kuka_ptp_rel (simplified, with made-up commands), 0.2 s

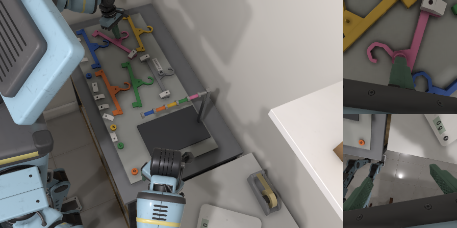R joints 91 64 -62 123 94 -106 34, 372 -305 1079, 0 1 -100, 43 -91 -1, 110. L joints 84 50 -96 37 116 -62 -79, 542 542 827, 15 -22 -97, -84 -54 -1, 0. Torso joints 487. Base. Camera 188 -583 2072, 28 43 -86, 90 -42 8

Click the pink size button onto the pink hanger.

R: PTP_REL {A1 -0.08, A2 0.48, A3 0.13, A4 0.39, A5 0.13, A6 0.16, A7 -0.07}
L: PTP_REL {A1 1.52, A2 3.11, A3 -0.62, A4 6.01, A5 -1.64, A6 0.59, A7 3.31}
